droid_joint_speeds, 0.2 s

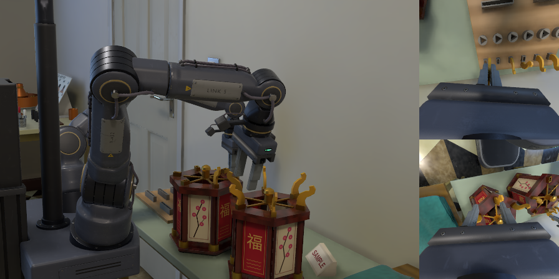R joints -64 -16 -80 93 -19 89 -15, 321 -408 292, 0 29 -96, 1 96 29, 48. L joints -6 54 12 61 -31 72 13, 608 118 137, 1 0 -100, 19 98 0, 5. Torso joints 447. Base. Camera -312 -1381 642, 47 85 -22, 88 -48 2

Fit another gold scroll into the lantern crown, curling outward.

[-0.01, 0.00, -0.01, 0.00, 0.00, 0.00, 0.00, 0.56, -0.18, -0.42, 0.32, 0.47, -0.11, 0.19, -0.97, 1.00, 0.000, 0.000, 0.000, 0.00]
